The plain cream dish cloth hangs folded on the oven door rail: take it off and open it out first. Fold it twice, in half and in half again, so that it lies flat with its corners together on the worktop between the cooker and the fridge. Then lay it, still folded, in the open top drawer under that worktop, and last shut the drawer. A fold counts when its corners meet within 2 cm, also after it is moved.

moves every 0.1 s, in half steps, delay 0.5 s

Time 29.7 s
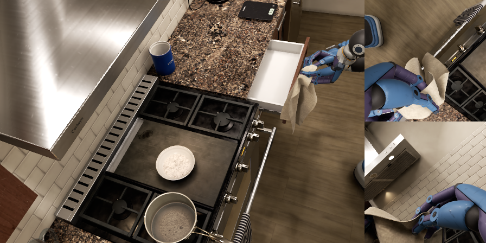C552 R589760492423497436440470574000t513538644i525546643m505548643r490542637e656849599 L576740469417539540465408516000t515463644i523455642m505456643r490458638e713698386

R494456496538502492500e468432498 L489490485491498486500
R492454496538502492500e470430496 L491488486491496488500
R492456496538504492500e470430494 L491490486491496488500
R492456494538504492500e472430491 L491488484493498486500
R490456495536502492500 L489490485493498486500
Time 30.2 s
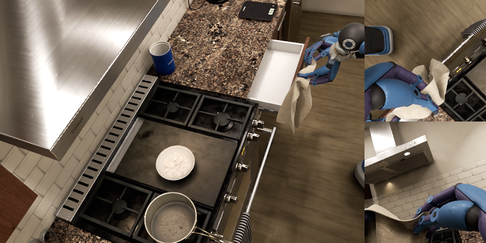C552 R589752493422523443440450562000t513538644i524546643m505548643r490542637e645830603 L573739465422553534452415521000t515463644i523455642m505456643r490458638e709698394

R492456494536502492500 L489490485491498486500
R492460496534502494500 L491492488491498488500
R496474496522502497500 L498492492496498492500
hold
hold
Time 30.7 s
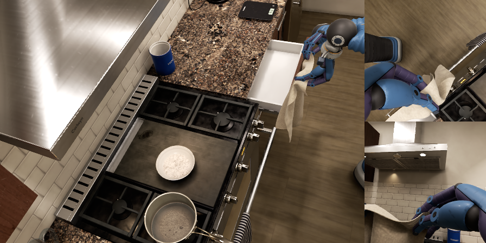C552 R586743493422545456437437546000t513538644i524546643m505548643r490542637e637810601 L570738461428563528442423526000t514463644i523455642m505456643r490458638e703699403

L504496498
hold
hold
hold
L504496498
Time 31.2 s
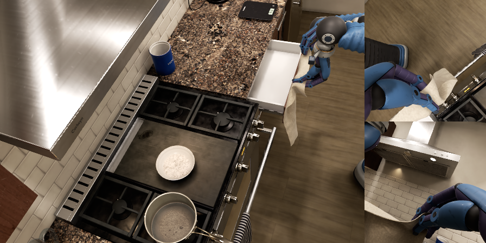C552 R583736493425559472434430529000t513538644i524546643m505548643r490542637e633798598 L567737458435572524434431529000t514463644i523455642m505456643r490458638e699700411

hold
hold
hold
hold
hold
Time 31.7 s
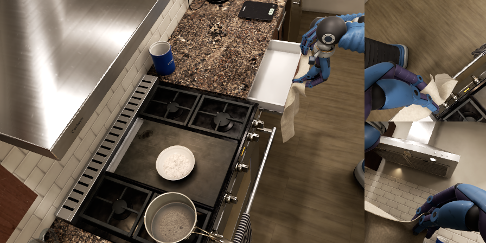C552 R583736493425559471434430529000t513538644i524546643m505548643r490542637e633798598 L567737458435572524434430529000t514463644i523455642m505456643r490458638e699700411

hold
hold
hold
hold
hold
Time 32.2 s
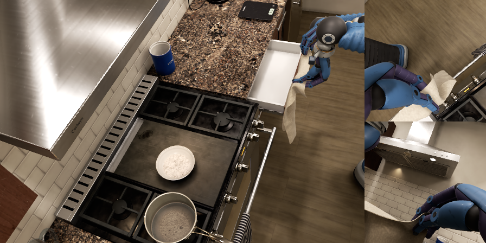C552 R583736493425559471434430529000t513538644i524546643m505548643r490542637e633798598 L567737458434572524434430529000t514463644i523455642m505456643r490458638e699700411

hold
hold
hold
hold
hold
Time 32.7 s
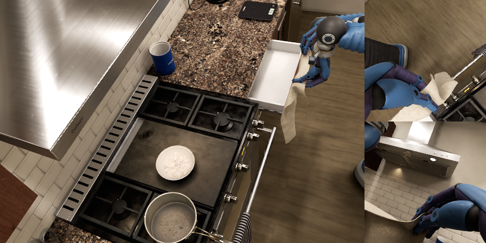C552 R583736493425559471434430529000t513538644i524546643m505548643r490542637e633798598 L567737458434572524434430529000t514463644i523455642m505456643r490458638e699700411

hold
hold
hold
hold
hold
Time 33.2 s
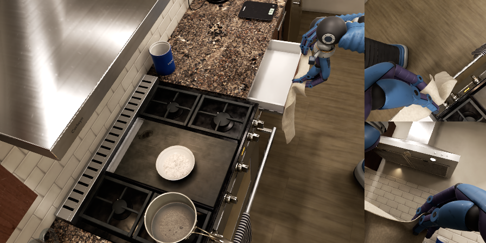C552 R583736493425559471434430529000t513538644i524546643m505548643r490542637e633798598 L567737458434572524434430529000t514463644i523455642m505456643r490458638e699700411

hold
hold
hold
hold
hold
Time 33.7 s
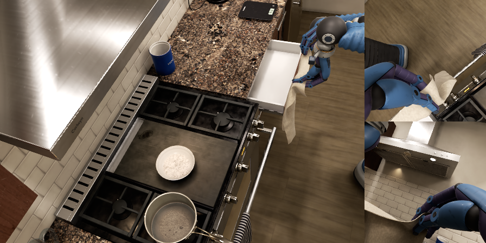C552 R583736493425559471434430529000t513538644i524546643m505548643r490542637e633798598 L567737458434572524434430529000t514463644i523455642m505456643r490458638e699700411

hold
L502492492
R502496496 L501490484502498500500
R497498488500500498500 L503494478514488499500
R493502482498500494500 L507498474526478499500
R493504480498500494500 L508500470532474498500
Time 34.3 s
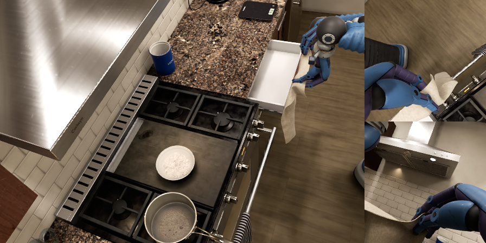C552 R583736493425559471434430529000t513538644i524546643m505548643r490542637e633798598 L567737458434572524434430529000t514463644i523455642m505456643r490458638e699700411

R491504480498500494500e497504488 L511502471534474496500
R491504482498500494500 L511502473536474496500
R491504482498500494500 L511502477536474498500
R489506483498500494500 L511502477536476496500
R489506483498500492500 L511502477536476494500
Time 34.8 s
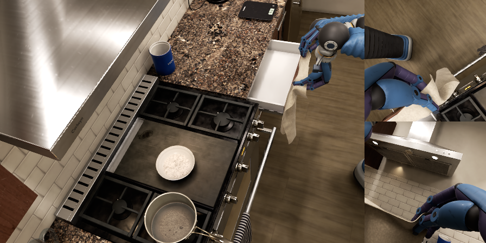C552 R582737491426560471433432530000t513538644i524546643m505548643r490542637e632798595 L567736455433570525432429516000t515463644i523455642m505456643r490457638e700702406

R489506481498500492500 L509502478538476496500e507532450
R491504480498500494500 L511502479538476496500e511530449
R491504482498500494500 L511502479538478496500
R491506482498502494500 L511504481538478494500r500507496
R489506481498502494500 L509504484538478494500
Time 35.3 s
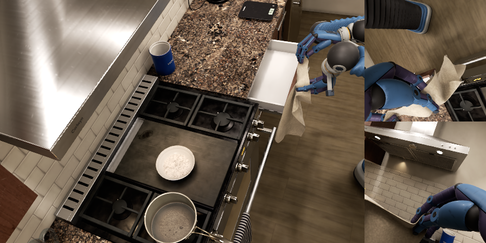C552 R578739486429564469429437531000t513538644i524546643m505548643r490542637e631798590 L569737449428564529430432477000t515462644i523454643m505456643r490456639e703707391

R487506481498500494500 L507504484540480494500
R489506483498500494500 L507504484540480494500
R489506483498500494500e499504484 L507504486540480494500
R489506483498500494500e499504484 L507502488540480492500
R489506483498500494500e499506482 L505504488540480490500
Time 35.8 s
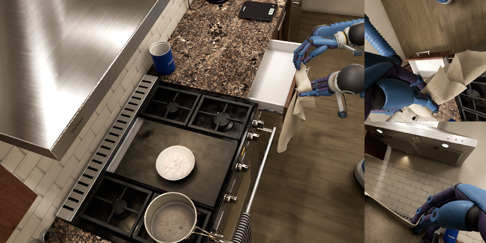C552 R575742480434568468425443533000t513538644i524546643m506548643r490542637e630799584 L570739444424556533437451440000t515462644i523454643m505456643r489455639e708714377

R489508483498500492500e497504480 L503506490537480488500
R487506483498502492500 L501506490537480484500
R487506483498502494500 L502504494537482484500
R489506483498500494500 L500504492537482484500
R489508483496500494500 L500506494537482484500
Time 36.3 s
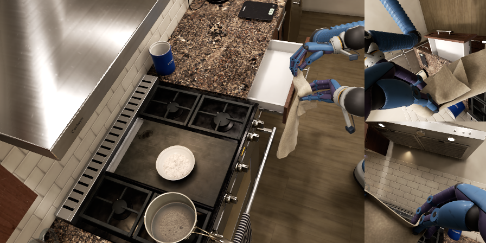C552 R571744474438571465422448534000t513538644i524546643m506548644r490542637e629800579 L571741442421550537448480417000t516462644i523454643m505457643r489455639e712724364

R489508483496500494500 L498506496537480484500
R487508483498500492500 L496506496535480484500
R487506483498500492500 L494508498535482482500
R487506483498500494500 L492508498537482482500
R487506483498500494500 L490510499535480484500
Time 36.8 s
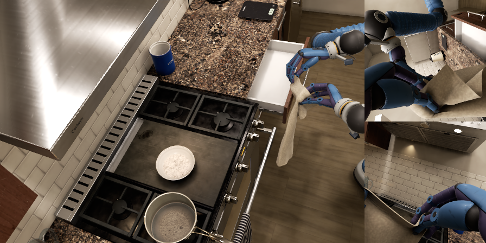C552 R568747469443573464419454536000t513538644i524546643m506548644r490542637e628800573 L570744440422549540463516408000t516462644i523453643m505457643r489457638e714734357

R489506483498502494500 L490510501533482484500
R491504482498500494500 L490508501533482484500
R489504483498500494500 L488508501531484484500
R489504485496500494500 L486510501531484484500
R489506485496500494500e501500484 L486510503531482482500
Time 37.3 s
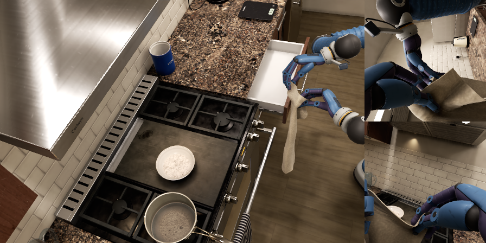C552 R564750463448576461416460537000t513538644i524546643m506548644r490542637e628801568 L568747440423548542485550414000t516462644i523453643m505458643r489460636e715744352

R489506485498500496500 L488510503527484485500
R496500492498500498500 L494502502518490491500
hold
R502496502
hold
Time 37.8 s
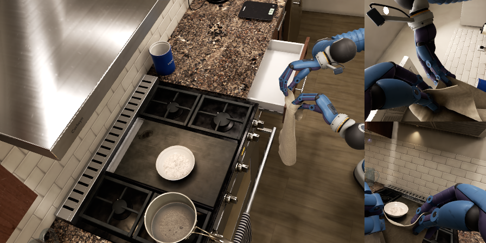C552 R560752458452578459414467538000t513539644i524546643m506548644r490542637e628801562 L564751439424548544507573432000t517462644i523453643m505458642r490462636e715754350

hold
hold
R500496504 L502498504
R500496506
hold
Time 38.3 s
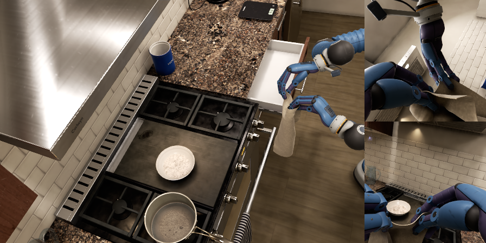C552 R559753456453578459413469538000t513539644i524546643m506548644r490542637e628801560 L562752440424548544516579441000t517462644i523453643m505458642r490462636e714758350

hold
L502496502
hold
hold
hold
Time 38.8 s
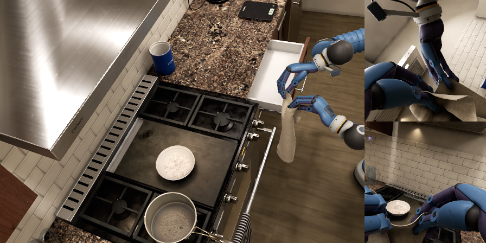C552 R559753457453578459413468538000t513539644i524546643m506548644r490542637e628801561 L562752440424548544516579441000t517462644i523453643m505458642r490462636e714758350

hold
hold
hold
hold
hold
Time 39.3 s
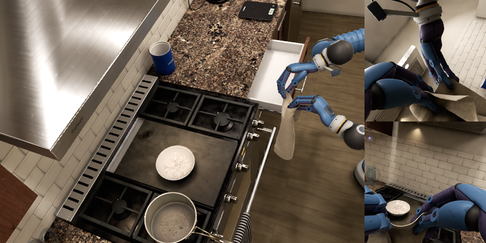C552 R559753457453578459413468538000t513539644i524546643m506548644r490542637e628801561 L562752440424548544516579441000t517462644i523453643m505458642r490462636e714758350

hold
hold
hold
hold
hold
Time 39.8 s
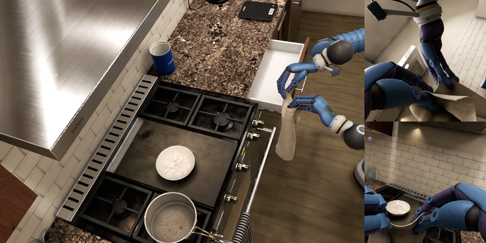C552 R559753457453578459413468538000t513539644i524546643m506548644r490542637e628801561 L562752440424548544516579441000t517462644i523453643m505458642r490462636e714758350

hold
hold
hold
hold
hold
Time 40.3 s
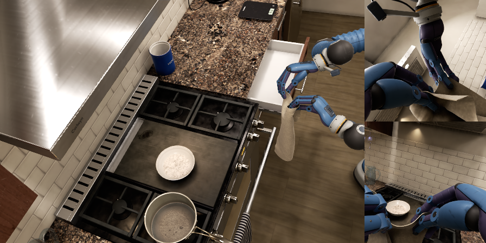C552 R559753457453578459413468538000t513539644i524546643m506548644r490542637e628801561 L562752440424548544516579441000t517462644i523453643m505458642r490462636e714758350

R477506511 L479508511
R453518522 L453518522
R439526527 L439526529
R439524527500500500500 L439522527
R443520527e501506516 L443520525
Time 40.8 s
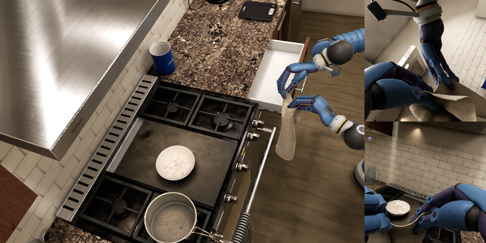C552 R559753457453578459413468538000t513539644i524546643m506548644r490542637e628801561 L562752440424548544516579441000t517462644i523453643m505458642r490462636e714758350

R447520525e501504516 L447520525
R447520525 L447520525
R447520523 L445520523
R447524523 L447524521
R449526521 L451526521
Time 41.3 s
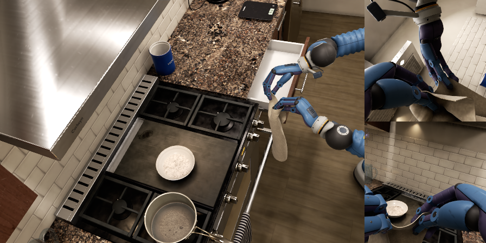C552 R547759462454579459413469538000t513539644i524546643m506548644r490542637e629803564 L550758445424548544516579441000t517462644i523453643m505458642r490462636e704762359

R457530518 L459528518
R469534514 L469536514
R480540509e504518506 L480542507
R488546505e506522508 L488546505
R494556502e508530508 L494554500
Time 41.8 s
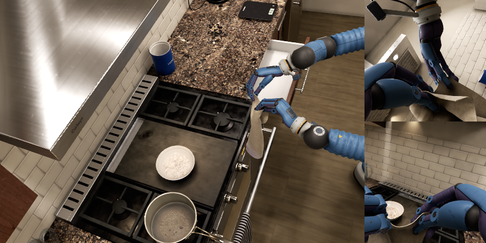C552 R530767469454579459413469538000t513539644i524546643m506548644r490542637e629804568 L533766452424548544516579441000t517462644i523453643m505458642r490462636e692767374

R500562500 L500560500
R502562498 L504564500
R506562496 L508562500
R516564493 L516564495
R526564491e516540507 L525564489
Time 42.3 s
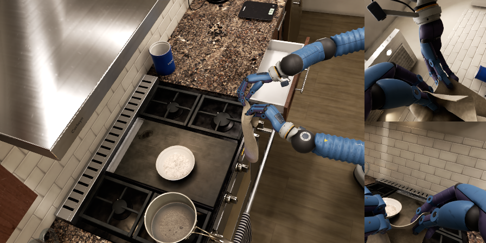C552 R522779472454578459413469538000t513539644i524546643m506548644r490542637e630808570 L525778455424548544516579441000t517462644i523453643m505458642r490462636e686774384

R537564484e516540507 L537562484
R545560480e518542505 L545562480
R549562479e520546501 L549564479
R549558479e520544501 L549558479
R547552480502500502500e518538501 L549552479
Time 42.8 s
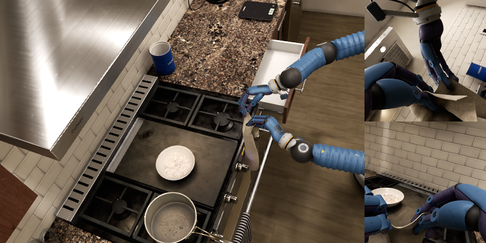C552 R523797472453578459413469538000t513539644i524546643m506548644r490542637e634819573 L527796455424548544516579441000t517462644i523453643m505458642r490462636e687787384

R547544480502500506500e518534501 L547550480502500502500
R547538480502500508500 L547544480
R547540480504500508500 L547546480502502502500
R543544480504500506500 L543548482502502504500
R535546484502500504500 L535554484
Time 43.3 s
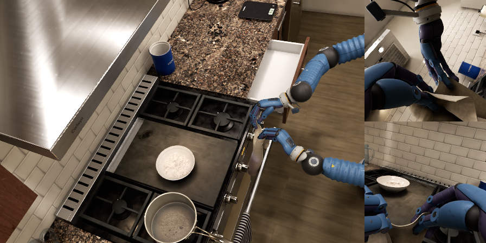C552 R535815467453578459413468538000t513539644i524546643m506548644r490542637e639830576 L539814450424548544516579441000t517462644i523453643m505458642r490462636e696800374

R527550487502500504500e516528501 L527558489502500502500
R525554489502500504500e516526501 L524560491502500504500e518548505
R526552491e518528501 L524562491e518548509
R527550489500500504500e520530499 L526560491502500504500e521552511
R535548484502500508500e522530497 L533562488504500506500
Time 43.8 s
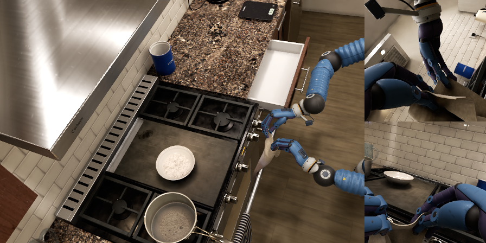C552 R546827462448576461416462537000t513539644i524546643m506548644r490542637e644840577 L550828444423545545514580442000t517462644i523453643m505458642r490462636e706814366

R545550482505500510500e524534495 L539562484508498508500
R557546475507500512500e524534493 L545562482510496509500
R563544473507500514500e526536491 L549564481514496509500
R561546473507500514500e525534489 L547564482516496509500
R559552477507500516500e528534491 L541566484518496509500
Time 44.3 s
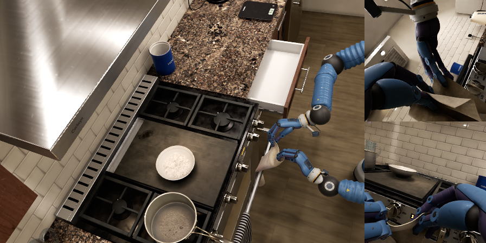C552 R552840459446575462417459537000t513538644i524546643m506548644r490542637e649847579 L556843442422543545512581443000t517462644i523453643m505458642r490462636e713827365

R553560479507500516500e528534493 L534570490522496509500
R547566482507500518500e528534493 L524572495526496509500
R539568486507500518500e528532493 L518574499528494507500
R535570488507500518500e528530493 L512572501526494507500
R526564493507500516500e524524493 L506564504522496507500
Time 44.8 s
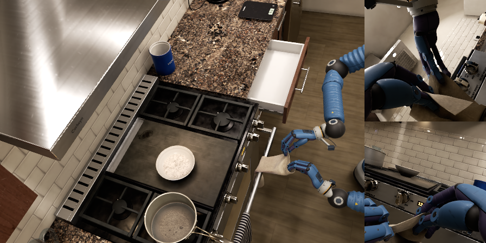C552 R568855452437570467423446534000t513538644i524546643m506548644r490542637e656856578 L568862437417530547506589454000t517462644i523453643m505459642r490462636e727847368

R516560497507500512500e520518493 L498556506518498507500
R504554502505500510500e514514493 L492552508514498505500
R500554504505500510500e512512493 L487550511512498505500
R500556504505500510500e512514493 L487550511512500505500
R498550504505500510500e512512491 L487542511510500505500
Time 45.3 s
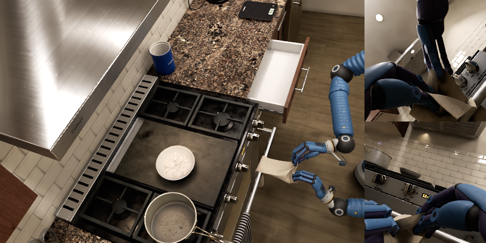C552 R577871448427561470432434530000t513538644i524546642m506548644r490542637e663865576 L573880436414515549502597475000t517462644i523453643m505459642r490462636e734866383

R500530502e508506492 L494526506506498502500
R502506500
L502496500
hold
L502496500
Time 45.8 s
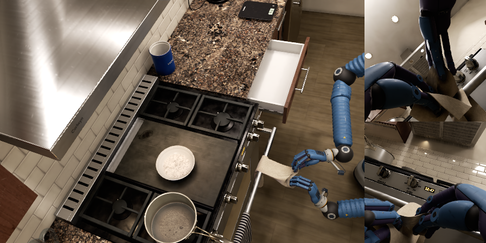C552 R578889449420555474440425527000t513538644i524545642m506548644r490542637e668869575 L570896438413501550496599490000t517462644i523453643m505459642r490462636e725869400

hold
hold
R502496498
L502494498
R502496498
hold
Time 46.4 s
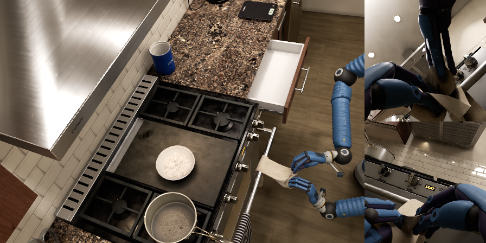C552 R578892449420554474441424526000t513538644i524545642m506548644r490542637e669870575 L569898438413500549496600491000t517462644i523453643m505459642r490462636e722869405

hold
hold
R504460496498500494500 L512464491494502498500
R504424494493500488500e484488501 L519432485486502495500
R502408494493500486500e478480501 L523416481482500493500
R500414496493500486500e480480497 L519418487482502493500
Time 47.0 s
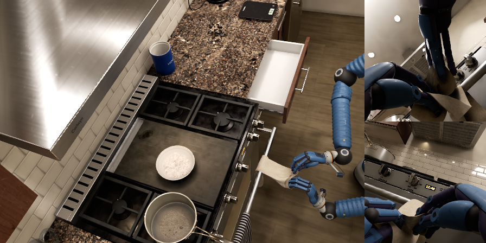C552 R578892448420554474441424526000t513538644i524545642m506548644r490542637e669870575 L569898438413500549496600491000t517462644i523453643m505459642r490462636e722869405

R492414500493504486500e480480491 L508414492480506493500
R482416507493508484500e479480483 L498412496476508495500
R474418509493508484500e477480481 L492412498474508495500
R473418511491508484500e477478479 L488410499474510495500
R473418513491510484500e475476477 L486412501474510495500
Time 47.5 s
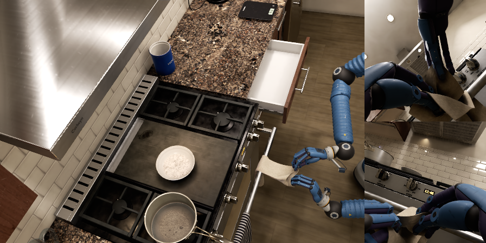C552 R578880447424558472435429529000t513538644i524545642m506548644r490542637e666867575 L572888436413508549499598483000t517462644i523453643m505459642r490462636e731869391

R471418516493510484500e475474475 L482410503476510495500
R469426518493510488500e477474475 L474416509482510495500
R467434520493512490500e479476475 L467420514488508495500
R463438520494514492500e479476473 L461426516492506492500
R461442520496514492500e479474473 L457428518492508492500
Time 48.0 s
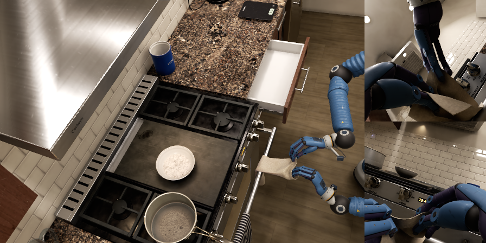C552 R574861448430566472429440536000t513538644i524546642m506548644r490542637e660862572 L571868435416522550503593463000t517462644i523453643m505459642r490462636e731855372

R461440522496514492500e477472475 L453426520492508492500
R461442522496512492500 L453428520494506492500
R459448522494512494500 L455436520494506494500
R459452522494512494500 L453440520494506496500
R461458520496510494500 L453448520496504496500
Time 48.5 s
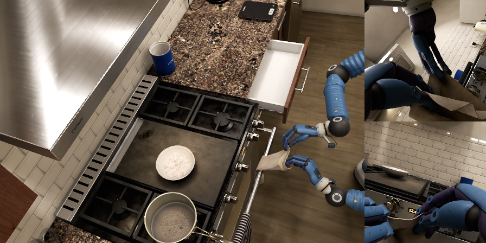C552 R566842453436572474426452547000t513539644i524546643m506548644r490542637e654855567 L564848436422535552503585448000t516461644i523453643m505458642r490462636e720833363

R461464520498510496500 L453456522498504496500
R459468520496510496500e483472485 L451460521
R459468520496508496500 L451462521498502498500
R459468520496508498500 L453462522498504498500
R459470518496508498500 L453462522498504498500
